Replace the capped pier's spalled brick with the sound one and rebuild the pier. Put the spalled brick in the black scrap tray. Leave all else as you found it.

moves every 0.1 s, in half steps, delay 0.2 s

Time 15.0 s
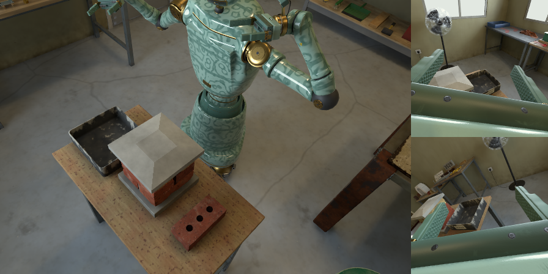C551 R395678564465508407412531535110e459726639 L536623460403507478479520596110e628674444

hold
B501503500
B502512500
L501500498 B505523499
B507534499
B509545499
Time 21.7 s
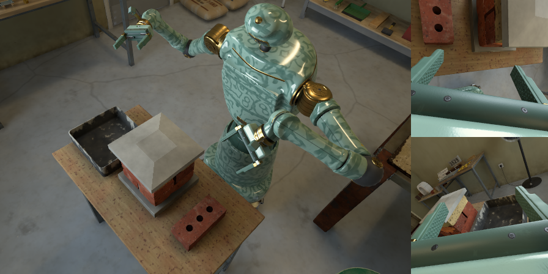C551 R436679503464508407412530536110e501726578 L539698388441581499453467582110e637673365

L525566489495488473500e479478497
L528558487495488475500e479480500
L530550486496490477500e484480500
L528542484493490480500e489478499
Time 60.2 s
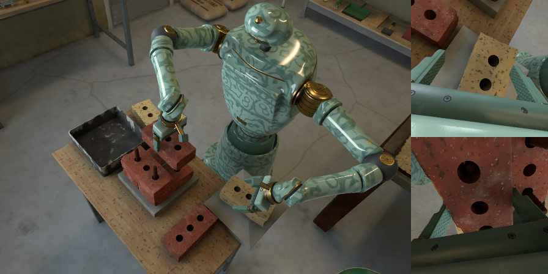C551 R486706408493599508430501429092e478647475 L551727369444577531540492591106e653675372

R483430514 L459498479500470479500
R464456525 L459498479500470479500
R438478539 L459498479502472480500
R419486550 L459496479502472480500
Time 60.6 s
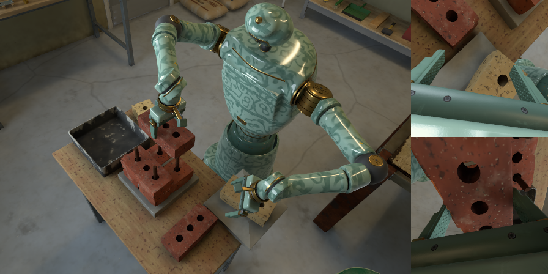C551 R484691410493599507429500429092e481638478 L542727364452585520516486598106e640671366

R411488556 L459496479500470479500
R414490557 L460496481500470479500
R414490557501502502500 L462496480500470479500
R413488558 L462496480500472479500
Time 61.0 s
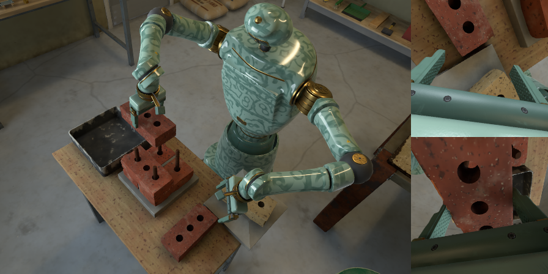C551 R466691421493600507430500429092e474638488 L532727359463592513492483598106e626667364

R411488556 L460496481500472479503
R411490556 L460496481500470479500
R417502554 L462496480500470479500
R425520550 L462494480500472479500
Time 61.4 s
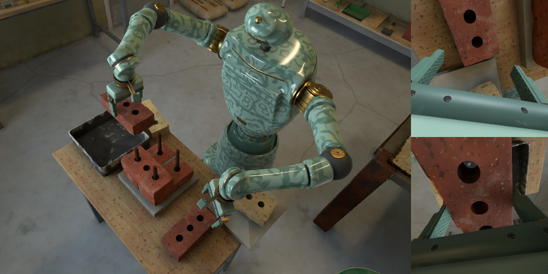C551 R446691432493599507429500429092e467639498 L523727355477597508468485593109e609663364

R437544540 L465500483500472479500
R456568529 L473512486500470479500
R473582520 L485528492502470480500
R483588514 L497546497502472480500
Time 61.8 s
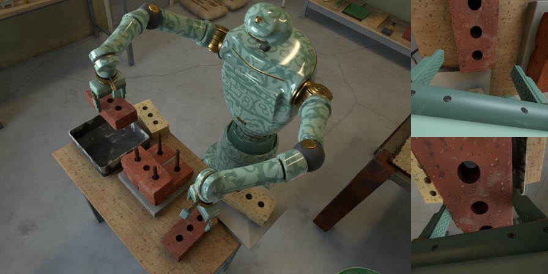C551 R430701442493599507429500430092e462644505 L514728351492599506446490584109e590662369

R491572511 L506550500500476482500
R494552508 L506542500498482486500
R498522504500498500500 L504524502499488493500
R504500502
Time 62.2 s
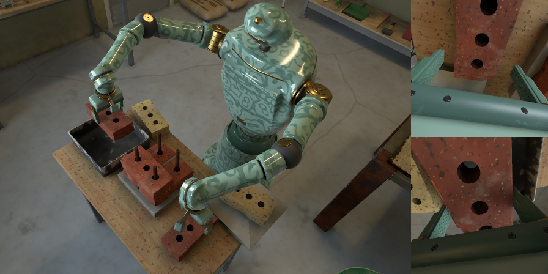C551 R425721445492599507429500430092e458655507 L513738350505600508430498571109e577668374

hold
L504498502
hold
hold
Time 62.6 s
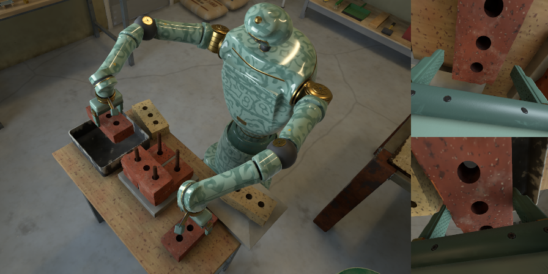C551 R424724445493599507429500429092e457657507 L513740350507599508427500568109e574671375

hold
R506484500 L506496500
R507484499
hold
hold
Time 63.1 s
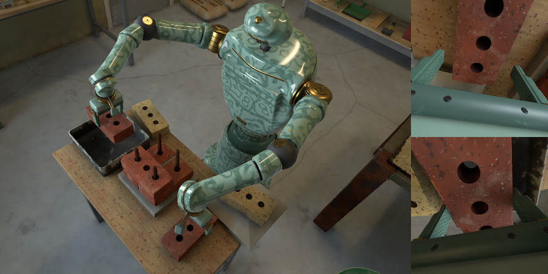C551 R424724445493599508429500430092e457657507 L513740350507599508427500568109e574671375

hold
R505486503 B501500500
R509486508 B504500500
R513486512 B507500500
R516486516 B510500500
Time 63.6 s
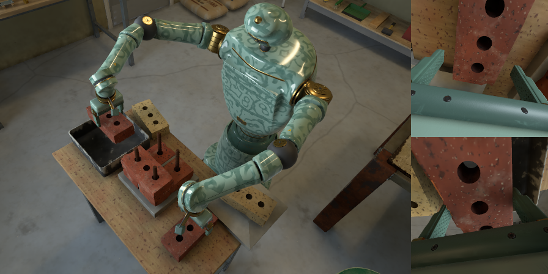C551 R425724445493599508429500430092e457657507 L513740350507599508427500568109e575671375

R517486514 B511500500
R516486513 B509500500
R512486508 B506500500
R508484506
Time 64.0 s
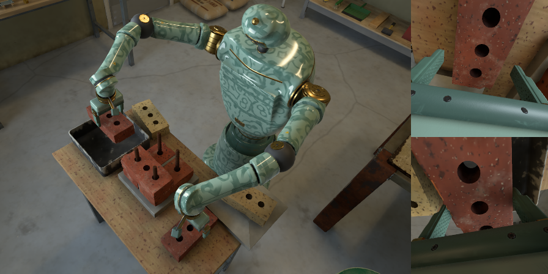C551 R425724445492599507429500429092e453656508 L511740347507599508427500568109e572671372

hold
hold
hold
hold
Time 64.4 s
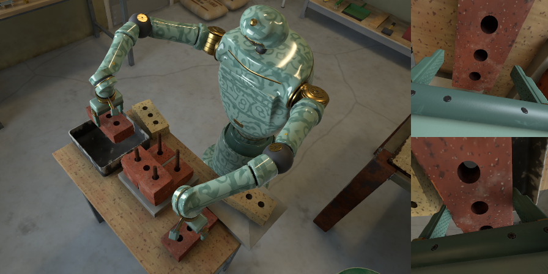C551 R425724445492599508429500429092e452656508 L510740346507599508427500568109e571671371

R504506502 L501510502
R504526502 L501522502
R503542500 L501530502
R503546500 L501530502
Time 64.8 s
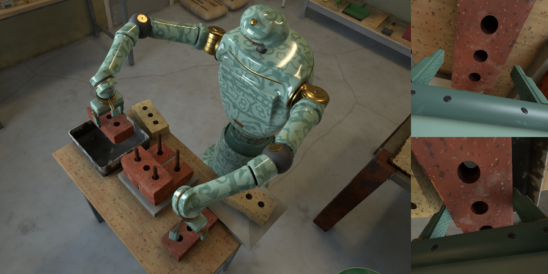C551 R425727445492599508429500430092e452657508 L510742346507599508427500568109e570671371

R504548502 L503530503
R504546502 L503524503
R503542500 L503514500
R503536500
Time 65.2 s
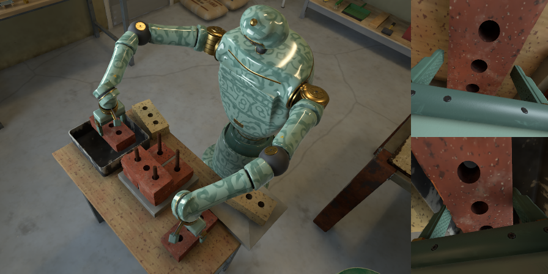C551 R425740445492599508429500430092e451663507 L509749346507599508427500568109e569676372

R504522502
R504520502500500500514 L504496502500500500460
R504508502 L504496502500500500460
R505502503 L503498503500500500460
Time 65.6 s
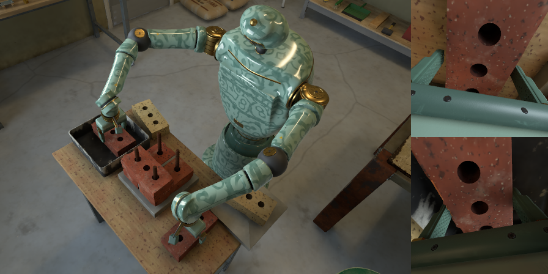C551 R424750445492599508429500430093e451669506 L509751346507599508427500568109e569677372

L501500502500500500490
R503498503 L501498502500500500490
R501478502 L501486502500500500490
R501454502 L501470502
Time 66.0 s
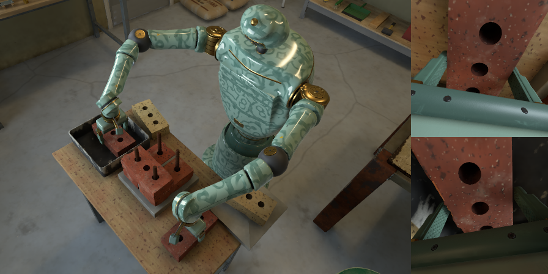C551 R425750445492599508429500430106e451670505 L509751346507599508427500568092e569677372

R508426506496500498500 L501442502
R516410516493502495500 L498412501
R534434531486504486500 L498380501
R553470541478504480500 L498370501
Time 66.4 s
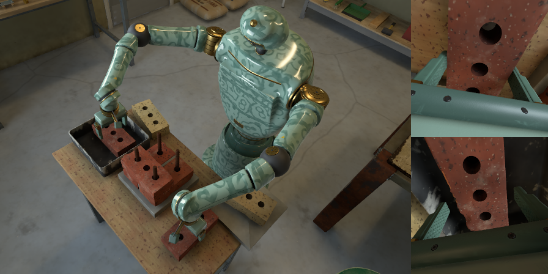C551 R425739445493600506429499430106e450665508 L510745346508599508427500569092e570675372

R561488548472506476500 L495368504498504501500
R562492549471506475500 L495378510498512501500
R563494549471506475500 L495394512500522503500
R563494549471506475500 L494414518500530503500
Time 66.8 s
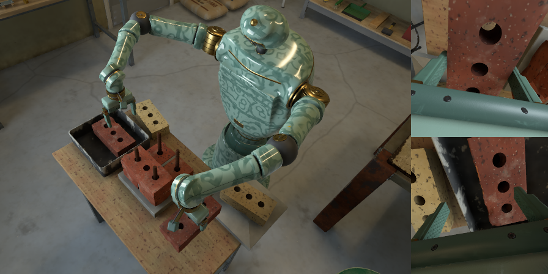C551 R436732454507599489426498433106e450664526 L509721346508599508429500571092e571662372

R562494549472506474500 L492430522500534500500
R561492548474506475503 L492436522500536500500
R562492549471506475500 L492438522498536501500
R558494548471506475500 L494438521498536501500
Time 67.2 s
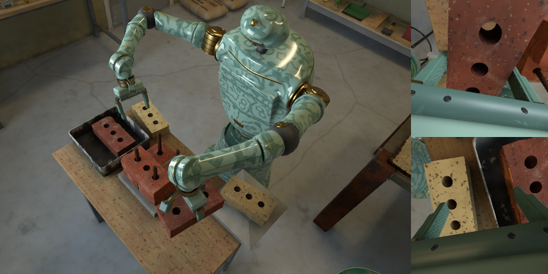C551 R449731464523592468423498436106e453670548 L508706350510599506448500586092e569653376

R548514538472506476500 L494438524500536500500
R535538526474506475500 L494440524501536502500
R519548513479504481500 L491444526500536503500
R508544504484502487500 L489448530498536501500
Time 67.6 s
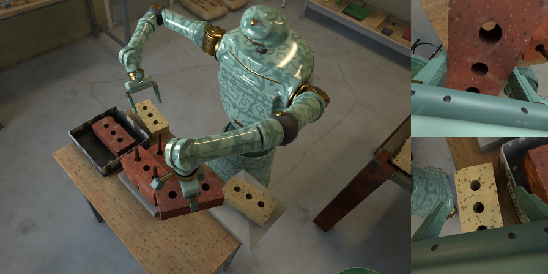C551 R459732472536578449420498440109e462676566 L506696354511599503475500597092e568647380

R503526503 L486456546500536500500
L481466558500536500500
R503500503500500500500 L477476569500536500500
L474484577500536500500
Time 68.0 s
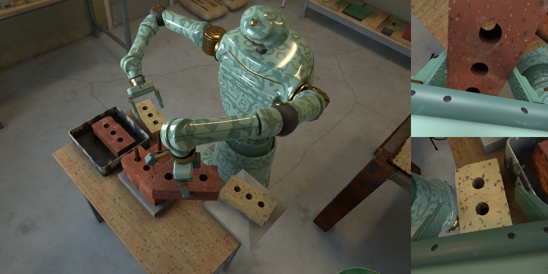C551 R461740473541570441419499442109e464678568 L503688362511599500503500600092e566641384

L472488584500536500500
L470488585500536500500
L472488584501536502500
L473488583501536502500
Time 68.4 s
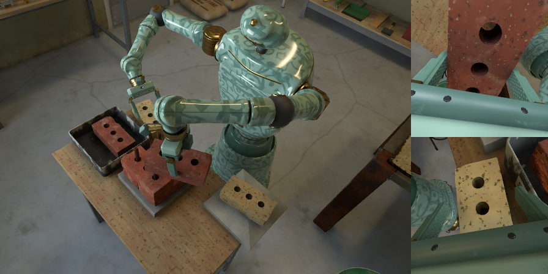C551 R461740473542570441419500442109e464678568 L497688379510599497531500595092e564638388

L472488584500536500500
L473488583500536500500
L475490576500532500500
L479492562500526500500
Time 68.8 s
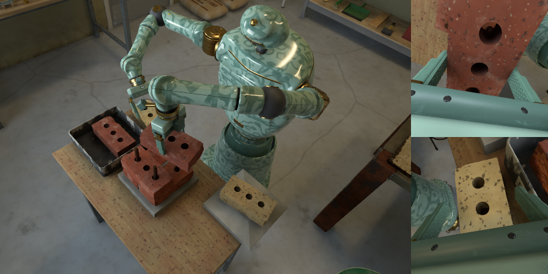C551 R461740473542570442419500442109e464678568 L490688396509599494557500582092e559637395

L488504539500516500500
L497516518500508500500
L504510505
L504494502
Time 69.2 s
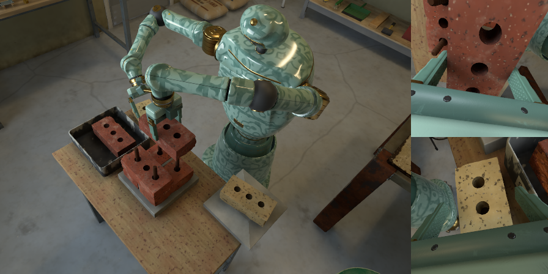C551 R461740473542570441419500442109e464678568 L486690408508599493570500571092e554638402

hold
hold
L503488500
hold
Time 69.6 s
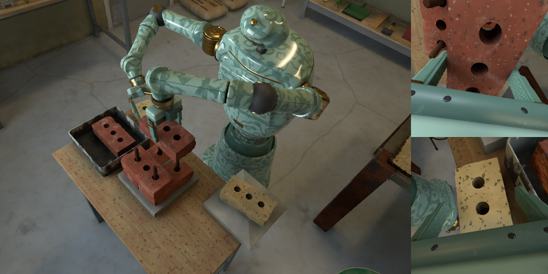C551 R461740473542570441419500442109e464678568 L486692408508599493570499571092e553639401

R501498502 L503488500
L504488502
hold
L504488502
hold
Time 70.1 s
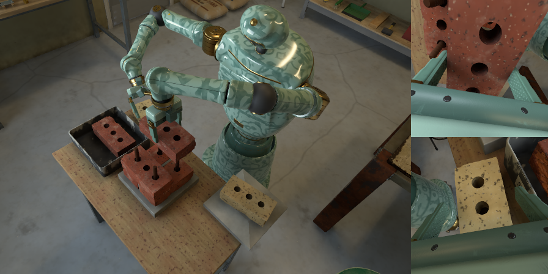C551 R461740473542570441419500442109e464678568 L486692407508599493570499571092e553639401

hold
R504510499500502500500 L505498509498500501500
R506522495 L506508513
R505530496 L506518510
R503532500 L504522505
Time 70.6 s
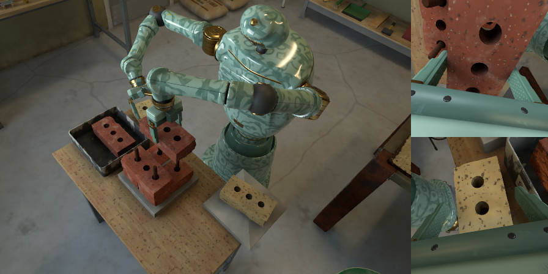C551 R461742472541570441418500442109e463678568 L486694408507599493570500571092e554639400

R503532503 L505534503
R503526503500502500460 L507548505
R501514502500500500460 L507554505
R501504502500500500460 L505554506
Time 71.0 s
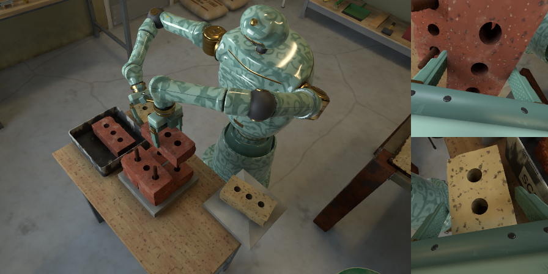C551 R461749472541570441418500442104e462679565 L486703409507599493570500571092e553643398

R501504502500500500490 L505552506
R501504502500500500490 L505552506500500500500
R501504502500500500490 L505546506
L504538505
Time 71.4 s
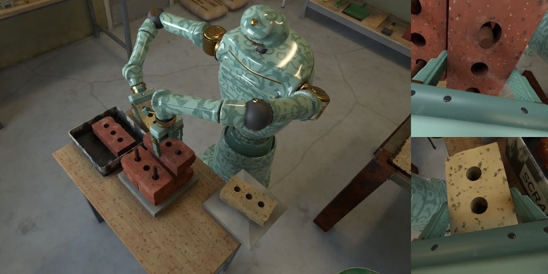C551 R461750472541569441418500443092e462680565 L487717409507599492571501571092e552650394

L501526504
L501526502502498499510
L501512502500500500505
L500502503
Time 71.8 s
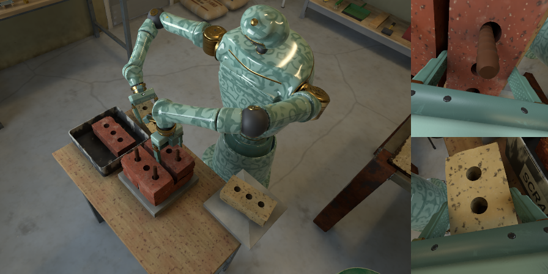C551 R461750472541569441418500443092e462680565 L487727409507600493570500571092e551656393

L500502500
R501502502 L500498500
R500492503 L501478502
R501478504 L501456502
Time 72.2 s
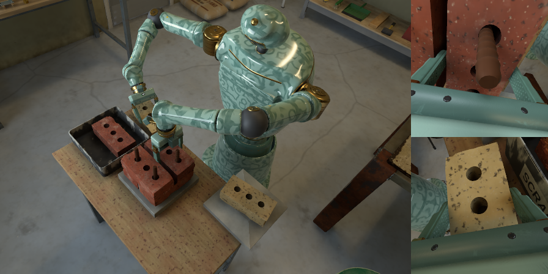C551 R461750472541569441418500443092e461680565 L487728409507599493570500571097e551657393

R500450503 L501432502
R500420500 L504416502
R499388498496504501500 L509404498501498502500
R500374494497508500500 L518406493504498505500
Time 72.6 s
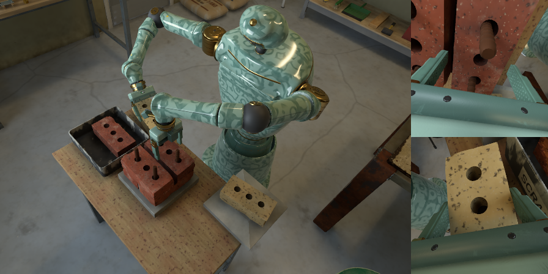C551 R461745473541570442418501443092e462679566 L486717409507599492570500571097e552652394

R501372486496518501500 L549440480510496512500
R505380478496528501500 L578484466517496520503
R504380473497534500500 L593504458521494524500
R504384471497536500500 L596508458521494524500
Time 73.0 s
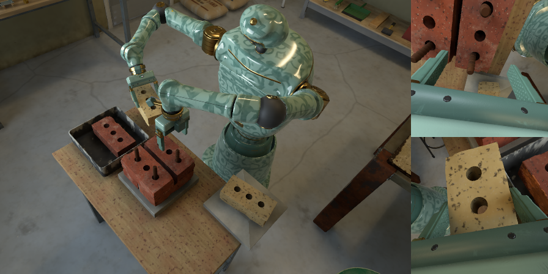C551 R461722471534570438412500452092e466676572 L493702406500600497569502572097e560642390

R504396468494536500500 L596510461522496523500
R505410462494534500500 L596510461522496523505
R506428451497534500500 L594510460522494523500
R508444441497534500500e466470450 L593510458522494523500e582532476
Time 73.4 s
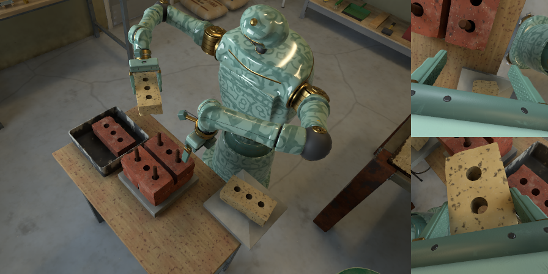C551 R461701464515570430402500479092e467674573 L513704397482598512566503575105e588647368

R510460434497534500500e461462439 L594514460522494523500e649558487
R509470430498534501500e461460426 L596516461522494526505
R512480424500534500500e461460410 L594524460521494524500
R511482423497534500500e470458402 L587530461519494523500
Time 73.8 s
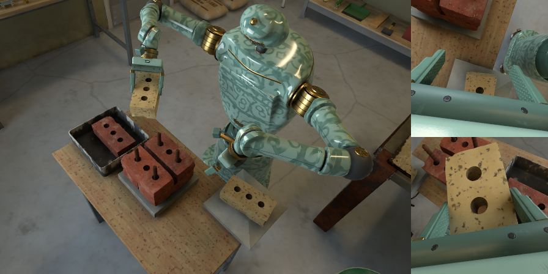C551 R461692451495570429400500507092e460668562 L533706387463589526562502579110e620658361

R509482424497534500500e473454397 L586538462518496521500
R511480426497534500500e483454389 L583544464518496521500
R511480426498534501500e493456386 L574556469517496517500
R511482426498534501500e503460382 L557566475512496514500
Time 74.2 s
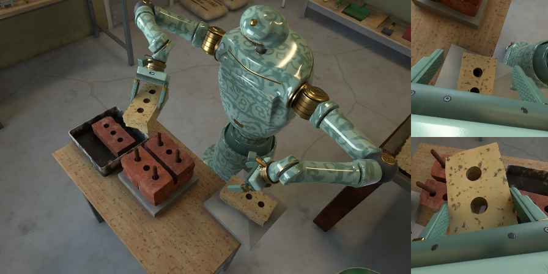C551 R463690433476570433406500534092e452659541 L551713378448577536559502581110e649671368

R508482425498534501500e516458385 L532564489506498508500
R508480425497534503500e527460386 L513554497
R507480437497532503500e529468405 L504530502
R507486450498526501500e531476422
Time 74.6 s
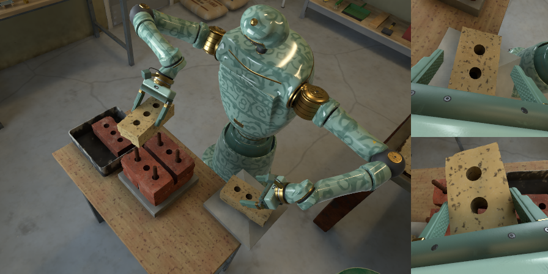C551 R465689416458570442419500559092e453650514 L561727374440569541557500582110e661676376

R505500472498514501500e518492453
R502514490498506501500e505508478
R500510500e501506492
Re500502497
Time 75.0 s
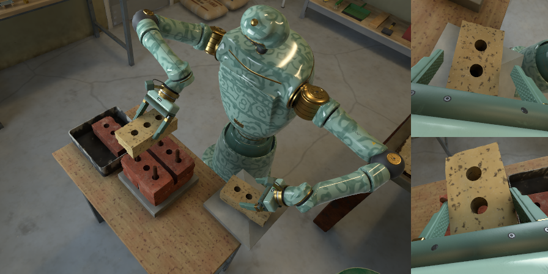C551 R466690406449570449429500571092e459646497 L561730373440569541557500582110e661677375

Re501496502
hold
hold
hold
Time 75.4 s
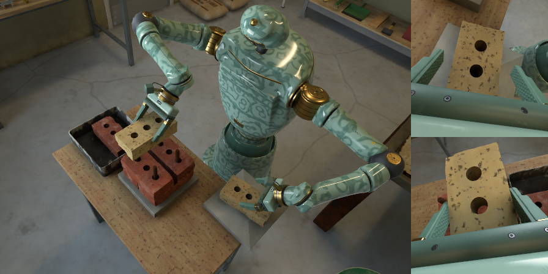C551 R466692406449570450430500571092e458648496 L561730373440569541557500582110e661677375

L500498503
R502488506 L500498506
R502488506497500503500
hold
hold
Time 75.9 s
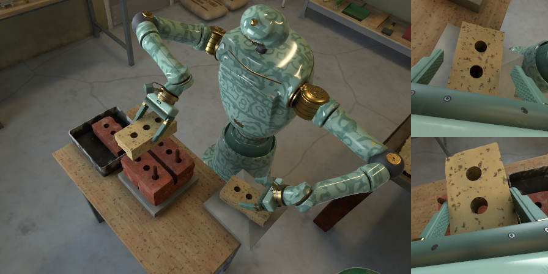C551 R466692406449570450430500571092e458648496 L560730374441569541557500582110e660677375

hold
R505500503500500500500 L503508500
R506514500 L503520500
R506526500 L503526500
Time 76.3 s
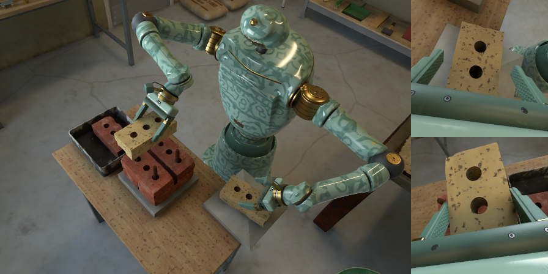C551 R465692406449569449430500571092e458648496 L560730374441569541557500582110e660677375

R505530503 L501528502
R505538506e495518497 L503526503
R505546506e496520493 L503522503
R504544505e496522493 L504514502
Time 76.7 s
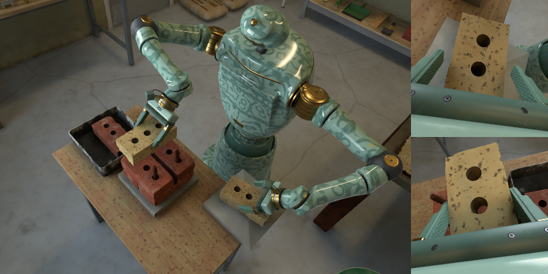C551 R466700405449569450430500571092e458651495 L560736374441569541557500582110e659677374

R505532503e496520495
R507522505e497514497
R505514506e499508498
R503510503500500500512e498502501 L501498502500500500460
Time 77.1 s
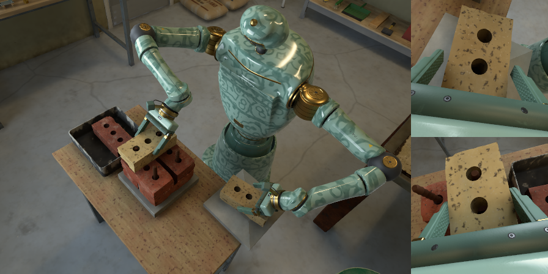C551 R466711405449569450430500572092e456657493 L561739374440569541557500582110e659678374

L501498502500500500460
L500498500500500500460
L500498503500500500490
R500490503 L501492502500500500490
